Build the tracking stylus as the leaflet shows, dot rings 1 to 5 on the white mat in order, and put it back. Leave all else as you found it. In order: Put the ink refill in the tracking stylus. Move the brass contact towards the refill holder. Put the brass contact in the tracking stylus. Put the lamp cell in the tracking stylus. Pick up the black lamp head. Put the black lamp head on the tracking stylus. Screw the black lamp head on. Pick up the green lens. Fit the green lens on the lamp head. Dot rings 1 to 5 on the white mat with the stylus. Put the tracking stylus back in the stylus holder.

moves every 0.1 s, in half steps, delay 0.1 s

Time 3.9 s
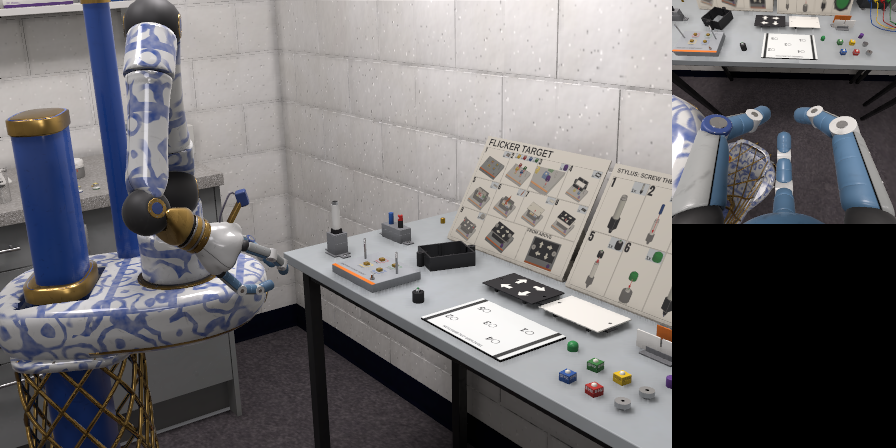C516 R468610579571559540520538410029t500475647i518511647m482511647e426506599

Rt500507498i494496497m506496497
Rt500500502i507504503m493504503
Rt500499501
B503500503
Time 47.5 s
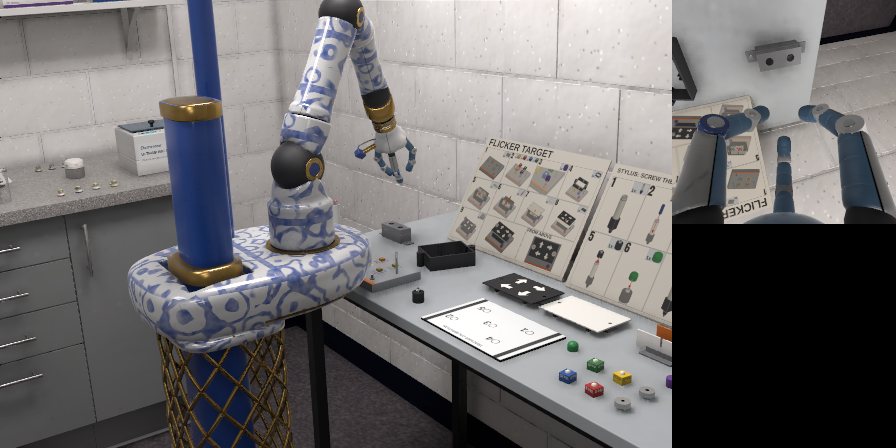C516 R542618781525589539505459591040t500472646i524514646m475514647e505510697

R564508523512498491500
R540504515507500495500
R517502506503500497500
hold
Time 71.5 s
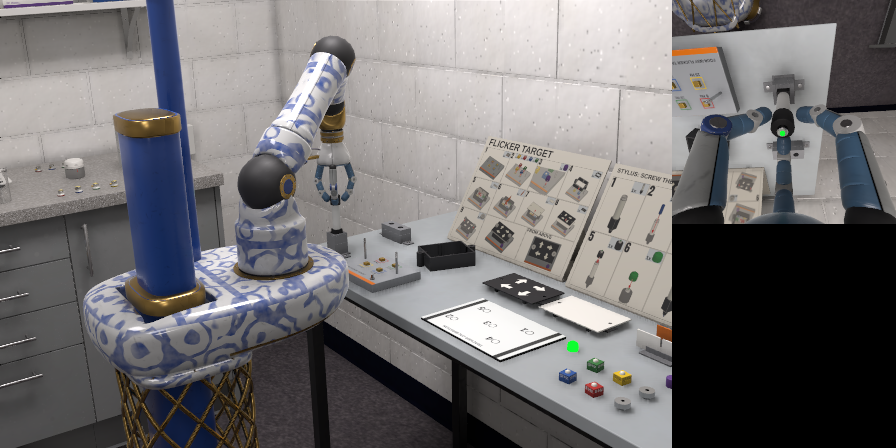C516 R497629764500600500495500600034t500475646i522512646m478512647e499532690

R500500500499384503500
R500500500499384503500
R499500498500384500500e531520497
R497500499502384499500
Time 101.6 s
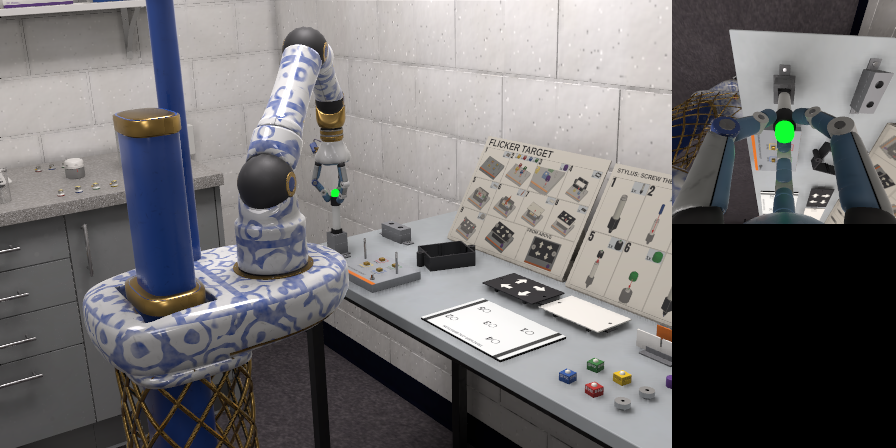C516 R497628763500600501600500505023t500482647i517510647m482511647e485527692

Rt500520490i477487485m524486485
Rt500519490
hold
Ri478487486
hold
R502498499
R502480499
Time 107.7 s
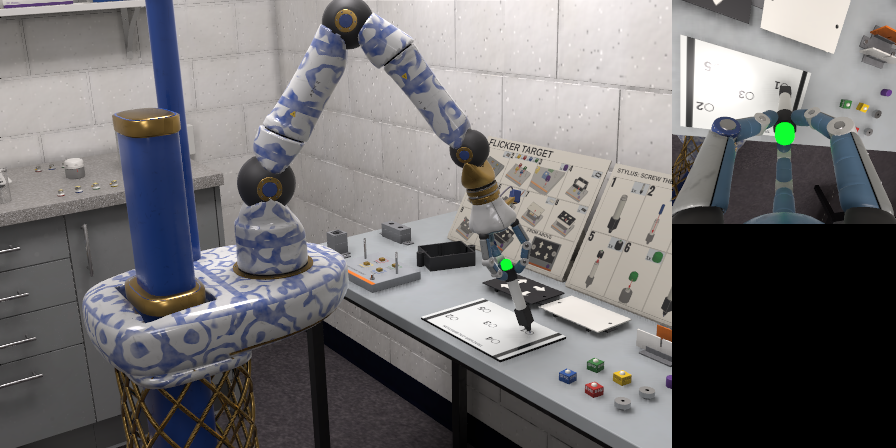C516 R580631623530595498525490404020t500484646i516509645m483510646e508511638

R502496499
R498488501
R483482511501498502500
R462478525
R439478542500492506500
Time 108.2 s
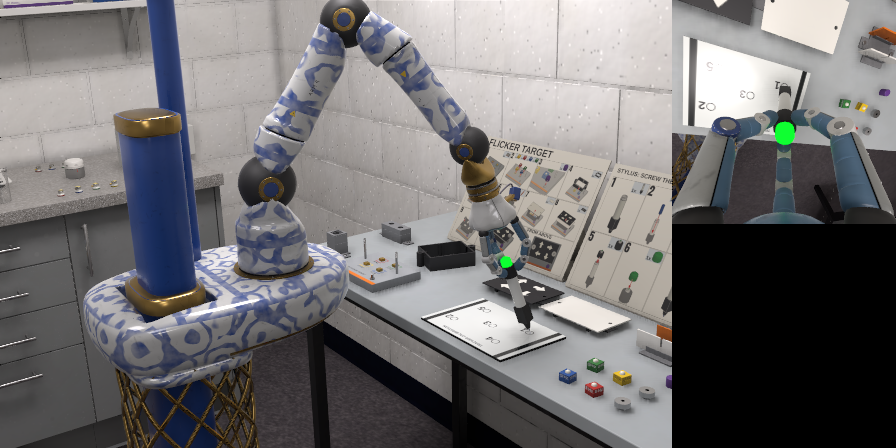C516 R579629623529596498525490404020t500484646i516509645m483510646e506510638

R424480554498486511500
R416484560497480516500
R416486560500478517500
R425494550499482515500
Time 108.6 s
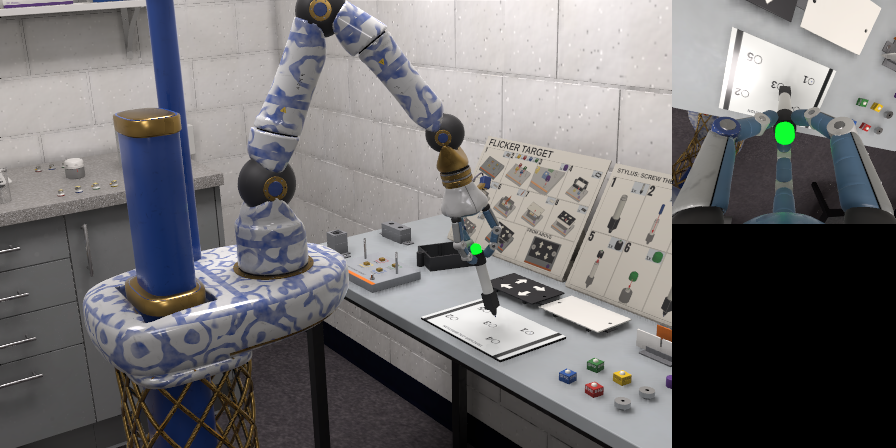C516 R564625634523597500534491406020t500484646i516509645m483510646e494505641

R440502540499486513500
R466518523499490509500
R487530511t500517491i478488487
R498526501
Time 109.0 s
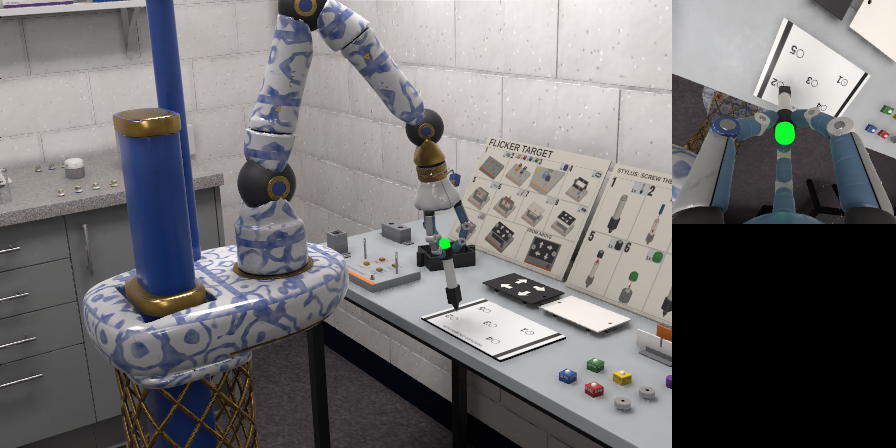C516 R552626643515599501545494411020t500484646i516509645m483510646e488503641

R500516500
R498508501
hold
R500504500501500502500
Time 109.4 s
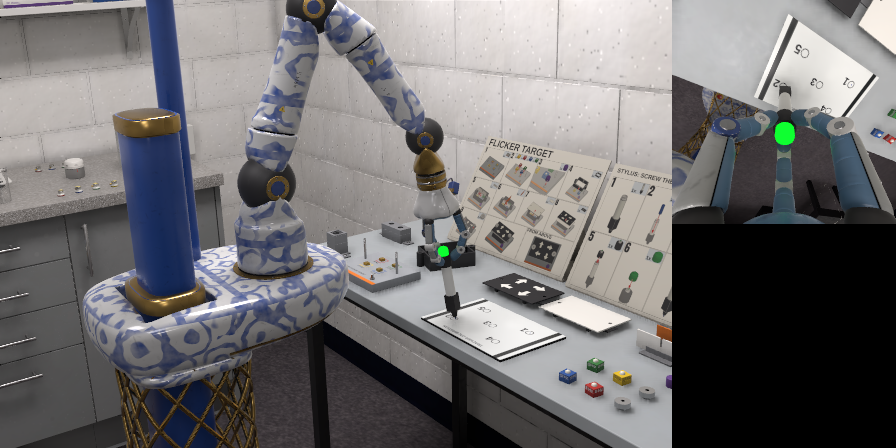C516 R552630643515599501545494411020t500484646i516509645m483510646e491504643

hold
hold
R502496499
R503486497
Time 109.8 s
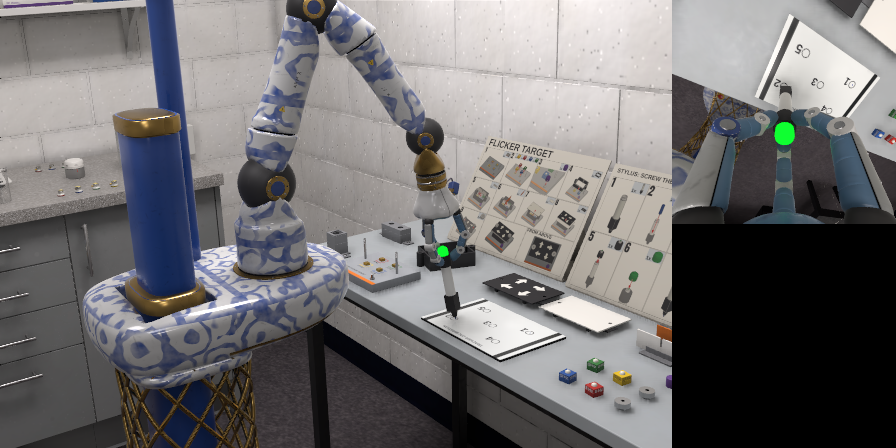C516 R551630643514599502545495411020t500484646i516509645m483510646e491504643

R516480485500504496500
R533478473501506491500
R549488460502512482500
R554502456502518476500
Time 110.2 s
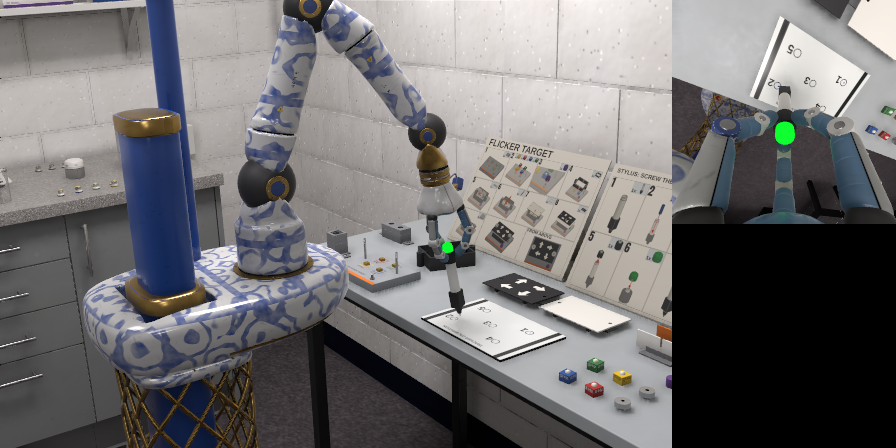C516 R555626640517599502543494410020t500484646i516509646m483510646e490504641

R539516466501516480500
R519528482500508489500
R506526493
R501516497
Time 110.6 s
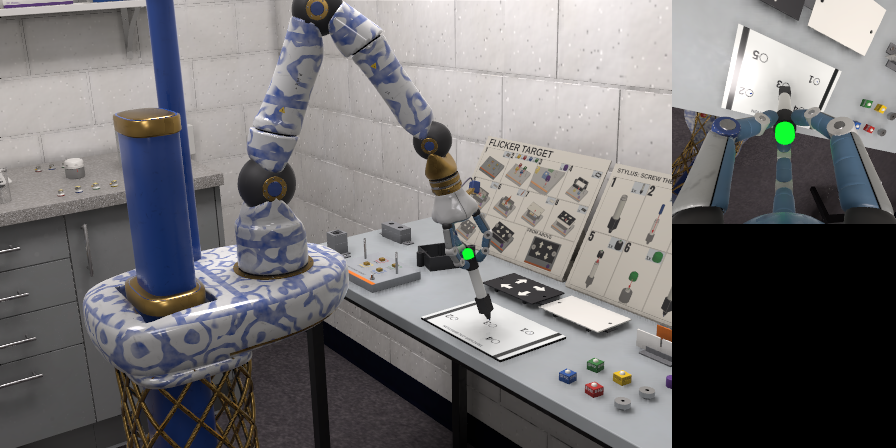C516 R563629633529596500533490406020t500484646i516509646m483510646e495505640

R500506500
R501506502
hold
hold
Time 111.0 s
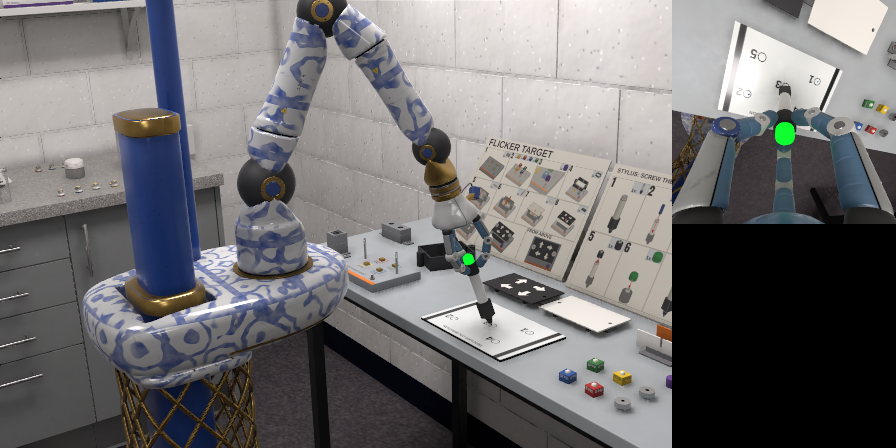C516 R563631633530596500533490406020t500484646i516509645m483510646e496506639

R503496501
R501488497
R500482487500502500500
R498478471500504500500
R496482450500512500500
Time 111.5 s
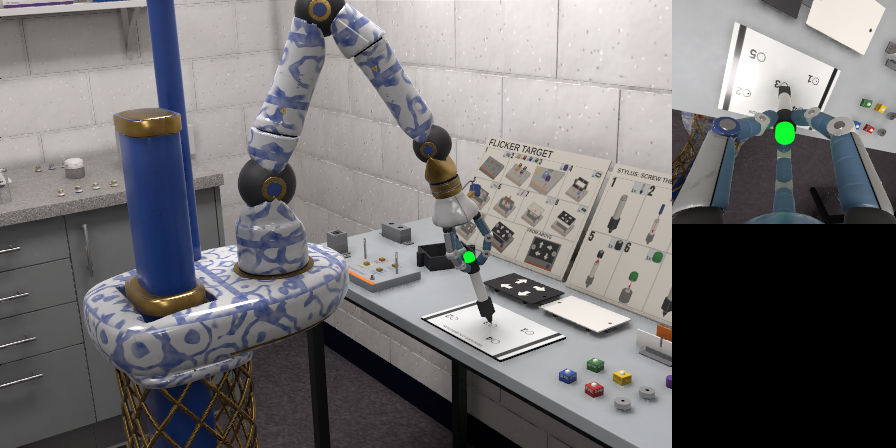C516 R563629632529596500533490406020t500484646i516509646m483510646e494505639

R495488436500518500500
R494496438500520500500
R494504451500518500500
R497514469498512501500
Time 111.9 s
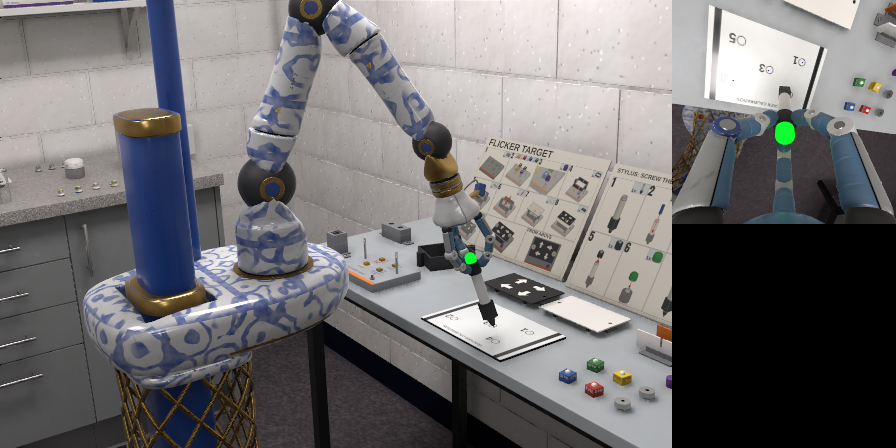C516 R562626620529596497523490403020t500484646i516509646m483510646e493504636

R499522485
R500520496500502500500
R500516500
R500508500
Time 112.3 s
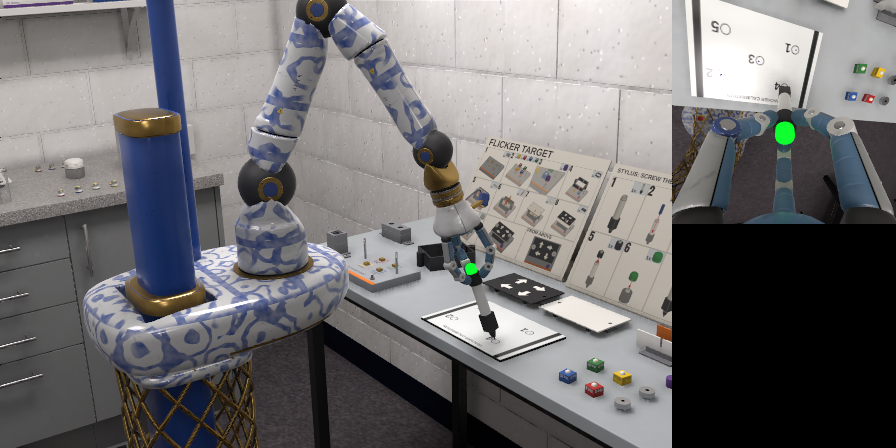C516 R562630616529596495517490402020t500484646i516509646m483510646e496506635

hold
hold
R502494499
R501486504
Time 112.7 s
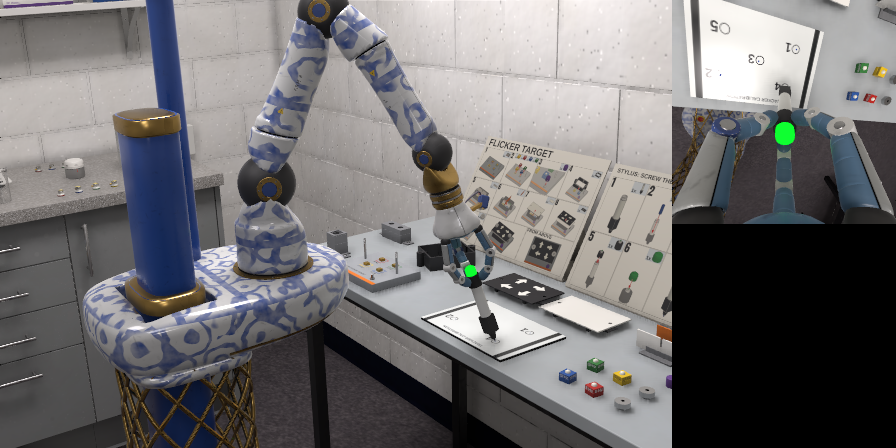C516 R561631616529596495517490402020t500484646i516509646m483510646e497506635

R501480521500498500500
R502480544500496500500
R505482571500486500500
R508484589500476500500
